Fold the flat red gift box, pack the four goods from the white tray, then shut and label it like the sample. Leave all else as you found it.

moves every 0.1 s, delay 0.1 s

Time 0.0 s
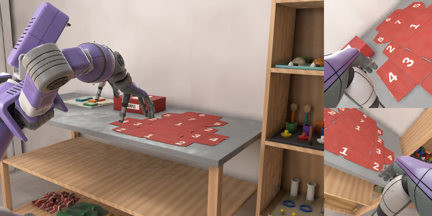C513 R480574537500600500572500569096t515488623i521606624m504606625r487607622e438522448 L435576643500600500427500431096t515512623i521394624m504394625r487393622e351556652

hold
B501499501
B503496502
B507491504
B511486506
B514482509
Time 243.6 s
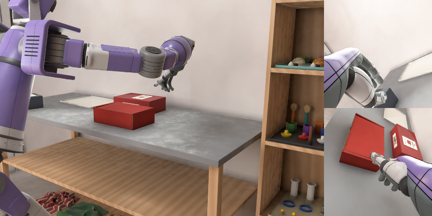C513 R512565618511598487441517579000t564596580i523580605m505584611r487578606e494525542 L319566675504577564495564424018t515470624i521437626m504437625r488437622e265503592

L438501509504490500500
R500500500 L437501510505490500500
L437500511505491500500
L456500507503494500500
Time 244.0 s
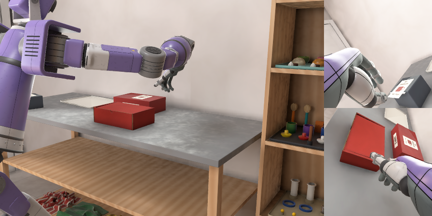C513 R512565618511598486442517579000t564596580i523580605m505584611r487578606e494525542 L290566679495572569505569428018t515470624i521437626m504437625r488437622e263500581

L482500503501497500500
hold
hold
hold
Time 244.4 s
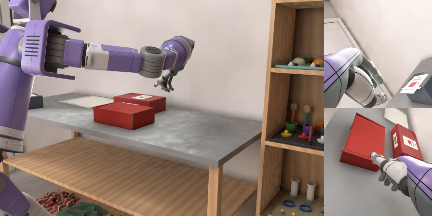C513 R512565618510598486442517579000t564596580i523580605m505584611r487578606e494525542 L282566680492571570508571430018t515470624i521437626m504437625r488437622e263501578

hold
Rt501499500
Rt509487508i499504508m500502502r500501501
Rt510457527i499516516m500506506r500504505
Rt490427541i498522518m499515512r500515512
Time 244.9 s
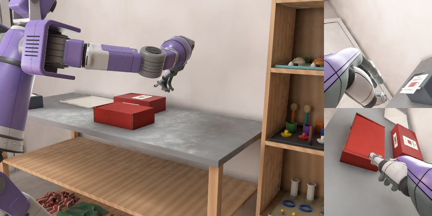C513 R512565618510598486442517579000t569590584i523583610m505585612r487579607e494525542 L282566680492571570508571430018t515470624i521437626m504437625r488437622e263501579

Rt450409536i499518511m499516511r501520513
Rt446430519i499510502m499515507r501523509
Rt457459503i499500500
Rt486483497i500501500m500504501r500507501
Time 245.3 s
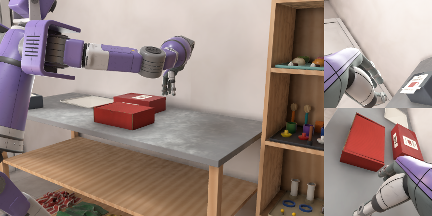C513 R512565618510598486442517579091t528498626i521604625m504604625r487603621e494525542 L282566680492571570508571430018t515470624i521437626m504437625r488437622e263501579

Rt492494498i500503499
hold
L500501500
L501503500498501501500
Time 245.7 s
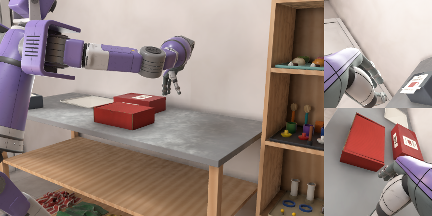C513 R512565618510598486442517579096t516488623i521604625m504606625r487607621e494525542 L282566680492571570508571430018t515470624i521437626m504437625r488437622e263501579

L503506501496502502500e499501500
L505510501493504504500e499502500
L508514500491506506500e500499503
L510518499488509507500e502497507
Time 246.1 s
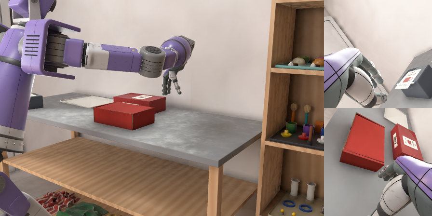C513 R512565618510598486442517579096t515488623i521605625m504606625r487607621e494525542 L284570680492576565502565424018t515470624i521437626m504437625r488437622e263501579

L513520498486511507500e502496508
L516522495485514508500e502497509
L520523492484517508500e502497510
L524522490483520508500e503497512
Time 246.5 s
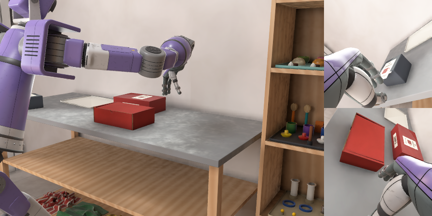C513 R512565618510598486442517579096t515488623i521605625m504606625r487607621e494525542 L290579678493587548480546414018t515470624i521437626m504437625r488437622e263500583

L528520487483524507500e503497512
L531517483484527505500e504497513
L532513480486529502500
L533510476487531498500
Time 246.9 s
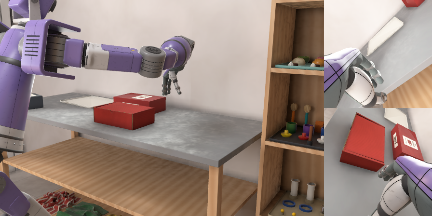C513 R512565618510598486442517579096t515488623i521605625m504606625r487607621e494525542 L304588671499596527445522420018t515470624i521437626m504437625r488437622e265499588

L528507474487529494500e505497515
L522505471485526490500e508494520
L514504473485519486500e509495522
L508502478486512481500e509499522
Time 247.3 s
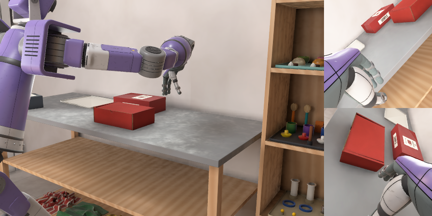C513 R512565618510598486442517579096t515488623i521605625m504606625r487607621e494525542 L316591659517598504418516445018t515470624i521437626m504437625r488437622e267497595

L505499488490506478500e509503522
L503496498495501479500e508506520
L499493507501496480500e507508518
L495492514506493480500e506511516
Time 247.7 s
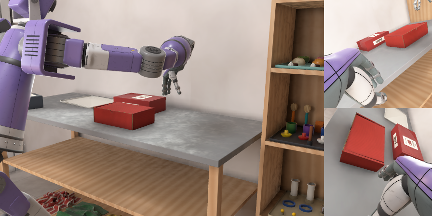C513 R512565618511598486442517579096t515488623i521605625m504606625r487607621e494525542 L319589654547588492423536448018t515470624i521437626m504437625r488437622e270498605

L490492519510490483500e505513514
L485492522513488485500e505513513
L480492523515487488500e504512510
L477493523516486491500e503511507
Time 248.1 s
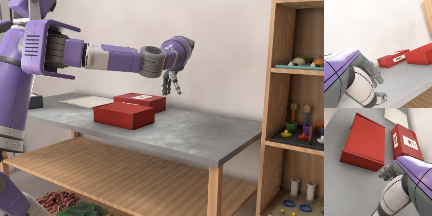C513 R512565618510598486442517579096t515488623i521605625m504606625r487607621e494525542 L314585664566573515443562447018t515470624i521437626m504437625r488437622e273503611

L476493520516486494500e502511506
L475493517516487496500e502510505
L475494515515488498500e502509504
L478495512512489499500e501508503
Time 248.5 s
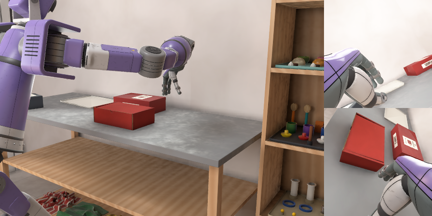C513 R512565618510598486442517579096t515488623i521605625m504606625r487607621e494525542 L303581673566561545458579454018t515470624i521437626m504437625r488437622e274507614

L482495508510491500500e500505501
L486497506508494501500e500504500
L491498503505496500500e501504502
L496499501502498500500e501500501
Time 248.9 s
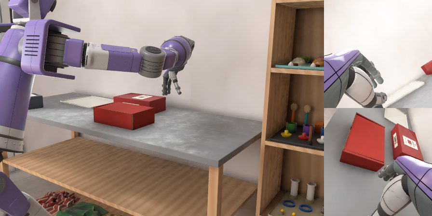C513 R512565618510598486442517579096t515488623i521605625m504606625r487607621e494525542 L295579677559554560463584461018t515470624i521437626m504437625r488437622e274510615

hold
hold
hold
hold
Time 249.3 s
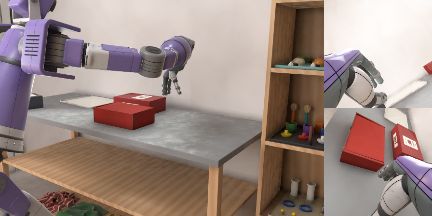C513 R512565618510598486442517579096t515488623i521605625m504606625r487607621e494525542 L294579677558553561463585462018t515470624i521437626m504437625r488437622e274510615

B500501500
B501506499
B503512499
B505518498
B506524498
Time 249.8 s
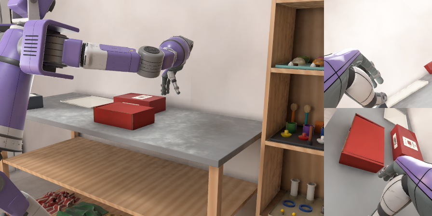C513 R510565620510599486442517580096t515488623i521605625m504606625r487607621e492525544 L292579680559553561463585462018t515470624i521437626m504437625r488437622e273510617

B507528497
B507531497
B508534497
B508534497
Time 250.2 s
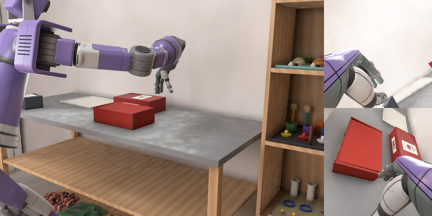C513 R502565628510599486443517580096t515488623i521605625m504606625r487607621e484525552 L285579690559553561463585462018t515470624i521437626m504437625r488437622e265510627

B508534496
B508532496
B507529497
B506526498
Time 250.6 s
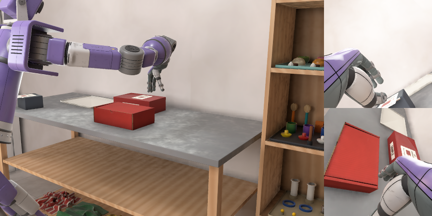C513 R492565638510598486443517581096t515488623i521605625m504606625r487607621e474525562 L276579702560553560462585462018t515470624i521437626m504437625r488437622e255510639

B505521498
B504516498
B503510499
hold
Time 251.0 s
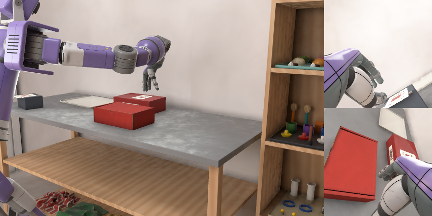C513 R487565644510598486444517581096t515488623i521605625m504606625r487607621e467525568 L271579709560553560462585463018t515470624i521437626m504437625r488437622e249510647

hold
hold
L500500500
hold
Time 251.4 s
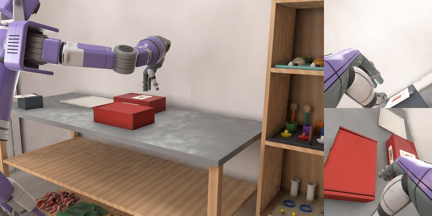C513 R487565644510599486444517581096t515488623i521605625m504606625r487607621e466525569 L271579709560553560462585463018t515470624i521437626m504437625r488437622e249510648

hold
hold
hold
Rt500509501i500494501m500494500r500494500 L506514506
Rt500514501i500489501m500488500r500488500 L512528512
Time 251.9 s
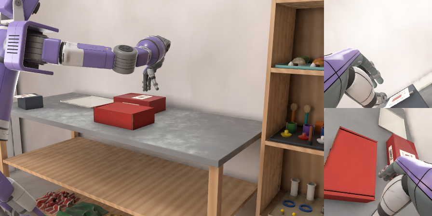C513 R487565644510599486444517581096t515488623i521604625m504606625r487606621e466525569 L271580710560553560462585463018t515470624i521437626m504437625r488437622e249511648

Rt500514501i500489500m500488500r500487500 L516531516500499500500
Rm500488500r500487500 L518526517
Rt500505500i500493499m500488500r500487500 L516514515
Rt500503499i500489500m500488500r500487500 L514505514
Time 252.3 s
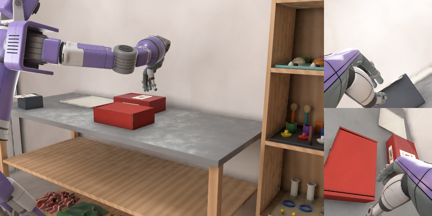C513 R487565644510598486444517581073t515504627i521592625m504591625r487591621e466525569 L278592717560553560463585463018t515470624i521437626m504437625r488437622e250523649

Ri500488500m500488500r500488500 L512500512
Rt500506499i500488500m500488500r500488500 L510499510
Rt500510500i500488500m500488500r500489500 L509499508
Rt500511500i500493500m500495500r500495500 L506499505
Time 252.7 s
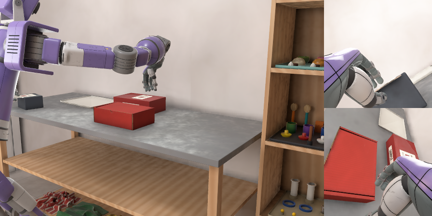C513 R487565644510598486444517581054t515508624i521577625m504576625r487575621e466525569 L283592722560553560462585463018t515470624i521437626m504437625r488437622e251526650

Rt500511500i500495500m500495500r500497500 L503500503
Rt500511500i500497500r500499500 L501500501
Rt500509499i500492499m500495499
Rt500501500i500498500m500499500
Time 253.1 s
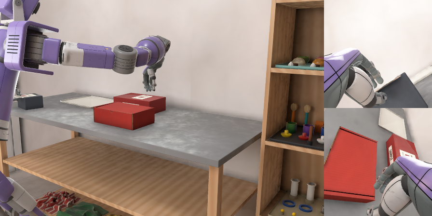C513 R487565644510598486444517581034t515521625i521570625m504570625r487570621e466525569 L284592723560553560462585463018t515470624i521437626m504437625r488437622e251527650

Rt500502500i500499500m500499500 Lt500497500i500503500m500503500r500503500
Ri500503500m500501500 Lt500495500i500505500m500505500r500505500
Rm500501500 Li500506500m500505500
Ri500501500 Lt500496500i500506500m500505500r500505500
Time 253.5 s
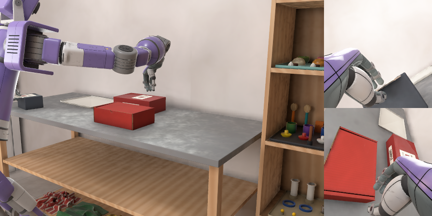C513 R487565644510598486444517581030t515524624i521569625m504569625r488570621e466525569 L284592723560553560462585463012t515467624i521440626m504440625r488440622e251527650

Lt500496500i500506500m500505500r500505500
Lt500496500i500501500m500506500r500505500
Lt500496500m500500499r500505500
Lt500495500r500504500
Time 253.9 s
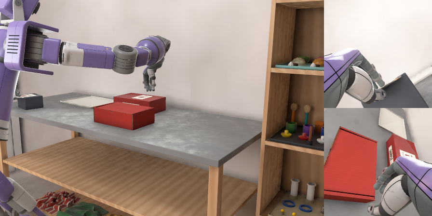C513 R487565644510599486444517581030t516525624i521569625m504569625r488570621e466525569 L284592723560553560463585463005t515463625i521443626m504443627r488446622e251527650

Lt500494500r500501500
Lt500496499i500504499m500503500r500502499
Lt501491496i499507497m500505499r500504498
Lt502487494i499511496m501506498
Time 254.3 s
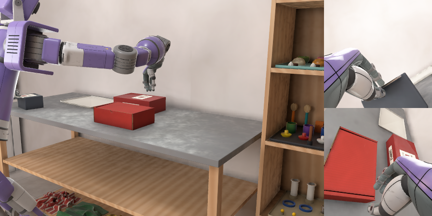C513 R487565644510599486444517581030t516525624i521569625m504569625r488570621e466525569 L284592723560553560462585463003t515461625i521443626m504443626r487446622e251527650

Lt502487495m501506498
Lr501504498
hold
Lt501490496m500505498r501504498
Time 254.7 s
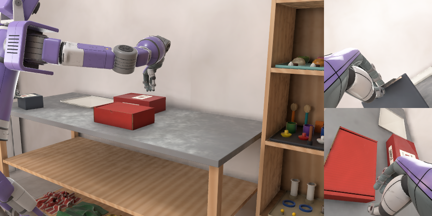C513 R487565644510599486444517581030t516525624i521569625m504569625r488570621e466525569 L284591723560552561463585463000t515458623i521445625m504444626r487447622e251526650

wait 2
L500501500
L500499500
L499497499
L498495498
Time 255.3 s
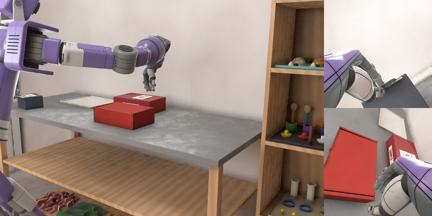C513 R487565644510598486444517581030t516525624i521569625m504569625r488570621e466525569 L284591723560553560463585463000t515459623i521446625m504445625r488447621e251526650

L497491497
L496486496
L494480494
L492473493r500499500
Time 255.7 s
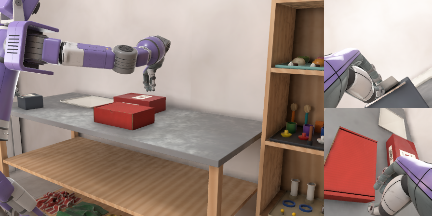C513 R487565644510598486444517581030t516525624i521569625m504569625r488570621e466525569 L283587722560553560462585463000t515458623i521447625m504446625r488450620e250521650

L490462491
L490456488
L503460488
L519468489
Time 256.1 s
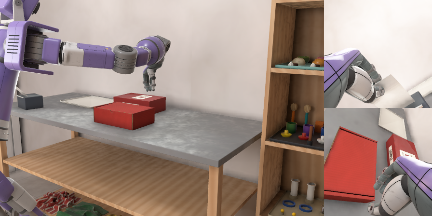C513 R487565644510598486444517581030t516525624i521569625m504569625r488570621e466525569 L279572718559553560462585462000t515458623i521447625m504446625r488449620e249505648

L535481491500499499500
L547493492
L552498492500499500500
R500500497 L552499492500499500500
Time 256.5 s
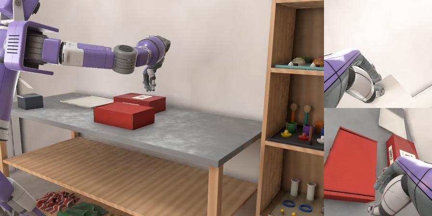C513 R487565644510598486444517581030t516525624i521569625m504569625r488570621e466525569 L294563714559553561464585462000t515458623i521447625m504446625r488449620e250494645

R500500481500498500500 L552499492500499500500
R500500468500497500500 L552499492500499500500
R500500475500497501500 L552498491500499500500
R500500491 L552498492500498500500
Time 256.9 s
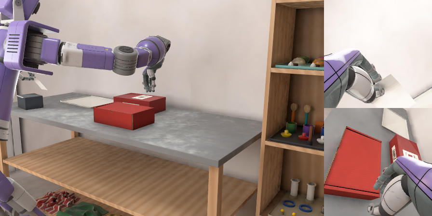C513 R487565637511598486442517580030t516525624i521569625m504569625r488570621e468526562 L317562711557553562464585461000t515458623i521447625m504446625r488449620e250497646

R500500500 L551499494
L552499493500499500500
L551499491
L551498490501499500500
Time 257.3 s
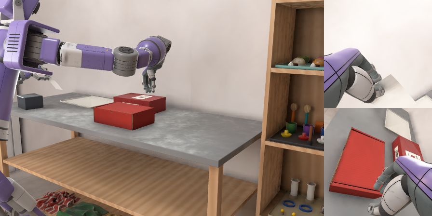C513 R487565635510599486441517579030t516525624i521569625m504569625r488570621e468526560 L340562709556553564465585460000t515458623i521447625m504446625r488449620e250510650

L551499489500498500500
L549500487500498500500
L548500482e529550512
L547500479501499500500e535547511
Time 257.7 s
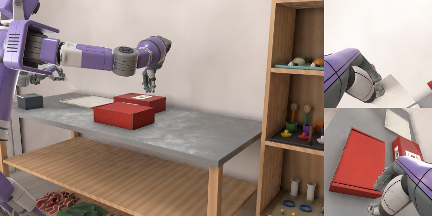C513 R487565635510599486441517579030t516525624i521569625m504569625r488570621e468526560 L363561704554553565466585459000t515458623i521447625m504446625r488449620e257534655

L547501476500498500500e540546509
L545502474
L544502471500499501500
L543502471500498501500
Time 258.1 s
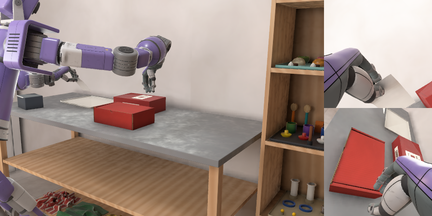C513 R487565635510599486441517579030t516525624i521569625m504569625r488570621e468526560 L383561695553553566468585458000t515458623i521447625m504446625r488449620e274554659

L543502471
L544502470501499500500
L543502470501498499500
L543502471
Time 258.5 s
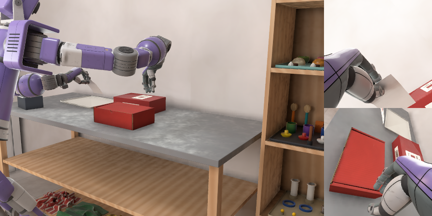C513 R487565635510599486441517579030t516525624i521569625m504569625r488570621e468526560 L403562682551553568468585458000t515458623i521447625m504446625r488449620e298569657

L543502471499499500500t500492497r500499500e553514485
L543502471499499500500e553510483
L544502470500499500500e551508479
L543502471500499500500e549504477
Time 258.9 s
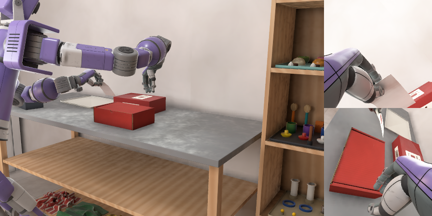C513 R487565635510599486441517579030t516525624i521569625m504569625r488570621e468526560 L423563669549553569469585457000t515458623i521447625m504446625r488448620e322577651

L543502470500498500500e548500475
L544502470e547497473
L544501470500499500500e546489478
L540502472500499500500e543480486
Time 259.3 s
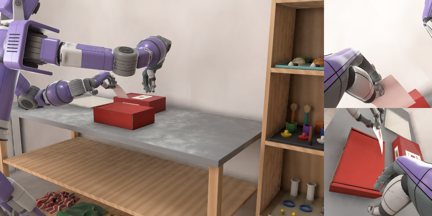C513 R487565635510599486441517579030t516525624i521569625m504569625r488570621e468526560 L442564657547553571471585456000t515458623i521447625m504446625r488448620e343577640

L523501484e526484495
L507500495
hold
hold
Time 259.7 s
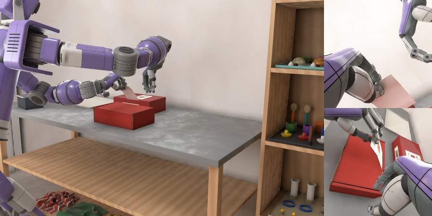C513 R487565635510599486441517579030t516525624i521569625m504569625r488570621e468526560 L454564650546553571471585456000t515458623i521447625m504446625r488448620e356571637

hold
hold
L500501501
R501500500
hold
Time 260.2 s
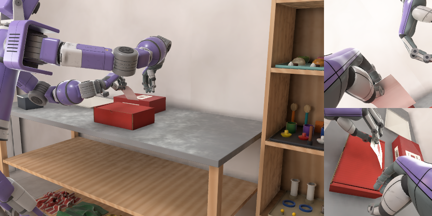C513 R487565635510599486441517579030t516525624i521569625m504569625r488570621e468526560 L454564650547553571471585456000t515458623i521447625m504446625r488448620e355571637

hold
hold
L502511500500498500500e504497499
L504520501500496500500e508495498
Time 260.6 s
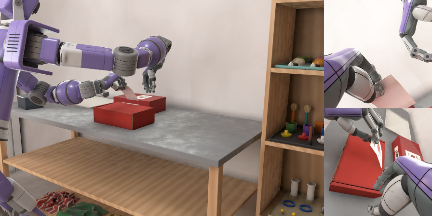C513 R487565635510599486441517579030t516525624i521569625m504569625r488570621e468526560 L454565650546553571471585456000t515458623i521447625m504446625r488448620e355571637

L503518501500497500500e506496499
L501515499e503497501
L498513496e501497503
R497501502 L496512494e500500501
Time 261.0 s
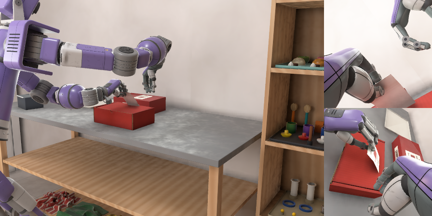C513 R487565635510599486441517579030t516525624i521569625m504569625r488570621e468526560 L454573650544553573473585455000t515458623i521447625m504446625r488448620e358570637

R486507510 L495512493
R473513519 L495512493
R467516523 L495513493
R466516523500500499500 L496514494
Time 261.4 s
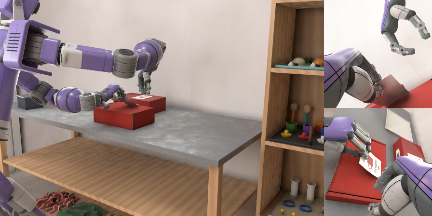C513 R479569640510599486441517579030t516525624i521569625m504569625r488570621e468528561 L452578647544553573473585455000t515458623i521447625m504446625r488448620e357571636

R468517522e497506511 L497513495
R469520522 L497513495
R473525519 L497512496
R478530515 L498511497
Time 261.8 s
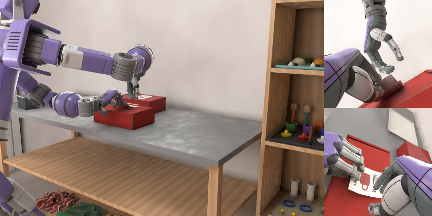C513 R465577650511598486441518579030t516525624i521569625m504569625r488570621e466532566 L451584644544553573473585455000t515458623i521447625m504446625r488448620e356573633

R488526509 L499507498
R496517503
R500513500
R500511499
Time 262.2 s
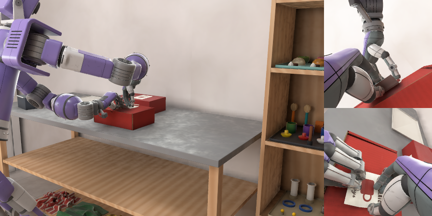C513 R460586653511598486441517579029t516525624i521568625m504569625r488570621e464537569 L451587644544553573473585455000t515458623i521447625m504446625r488447620e355574632

R501510498i500502501
Ri500504501m500501501
Ri500505502
Ri500506502m500502502
